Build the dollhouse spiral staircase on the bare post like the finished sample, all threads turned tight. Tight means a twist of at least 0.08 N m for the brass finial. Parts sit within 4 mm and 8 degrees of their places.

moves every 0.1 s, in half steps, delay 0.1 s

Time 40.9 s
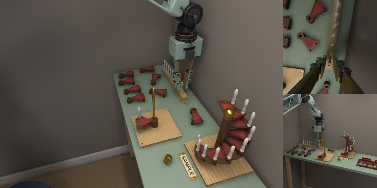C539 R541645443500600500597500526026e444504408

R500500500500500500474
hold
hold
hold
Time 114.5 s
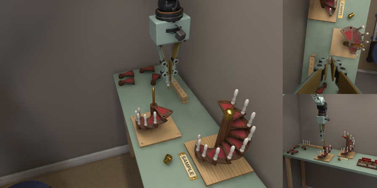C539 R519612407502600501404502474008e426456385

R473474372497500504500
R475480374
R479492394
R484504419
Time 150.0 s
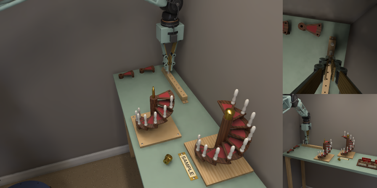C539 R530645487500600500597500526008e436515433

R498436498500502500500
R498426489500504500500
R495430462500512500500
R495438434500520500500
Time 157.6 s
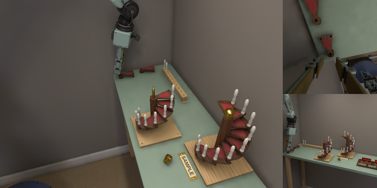C539 R458647494474597503486499401044e415480442

R500522500
R500536500
R500542500
R500540500
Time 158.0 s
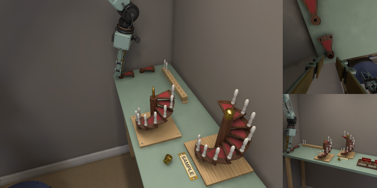C539 R458651494474597503486499401044e416483443

R502528500
R500514498
hold
hold
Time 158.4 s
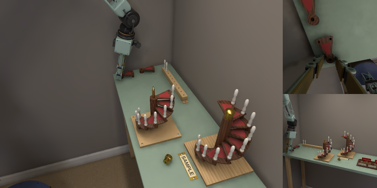C539 R458657494474597503486499401044e417488444

R500498500500500498460
R500500500500500500460
R500500502500500500460
R500500500500500500462
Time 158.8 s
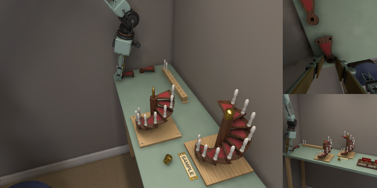C539 R458657494474597503486500401038e417487444

hold
R500500500
hold
hold
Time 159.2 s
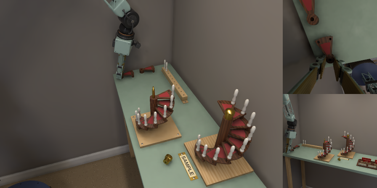C539 R458657494474597503486500401027e417487444

hold
R500482500
R500464498
R505444487500498500500
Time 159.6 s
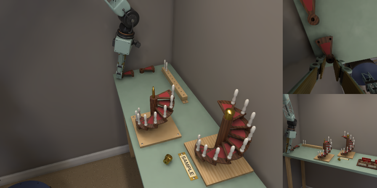C539 R458655494475597503486500401027e417486444

R512436472500496500500
R526430442500492502500
R538430416500488502500
R548432397499486504500
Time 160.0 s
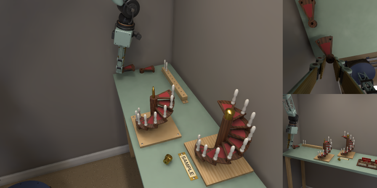C539 R462641485476597503490501400027e415476438

R549434392497486504500
R549438390496486501500
R549440390496484501500
R550440388496484501500
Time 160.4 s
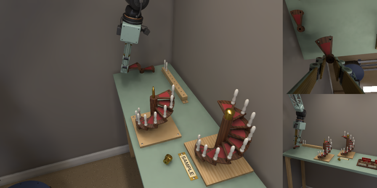C539 R473626460474597501502501400027e419464419

R552442388496484501500
R552444386496484501500
R552442386496484499500
R550444386496484499500
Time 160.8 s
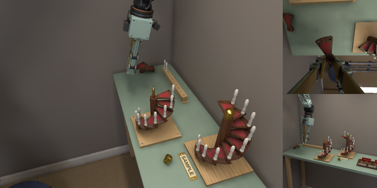C539 R482616440474597498511501401027e420459408

R550442388498486500500
R552444388496484501500
R552448386496484501500
R552452386496484501500
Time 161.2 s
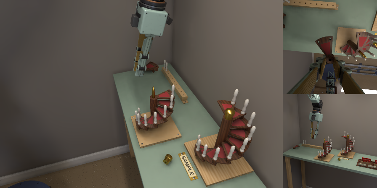C539 R492603416475597495522501402027e421454394

R549456390498486500500
R541472408496488499500
R531490431496490499500
R518514461
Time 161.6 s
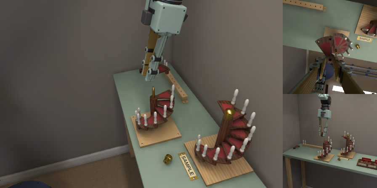C539 R502596395475597493531501405027e424453381

R509526484496496499500
R503522496
R500510500
hold
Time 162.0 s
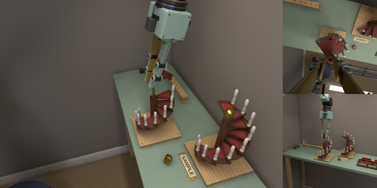C539 R503600392475596491533500406027e426455380

hold
R500508500
R500516500
R500524500
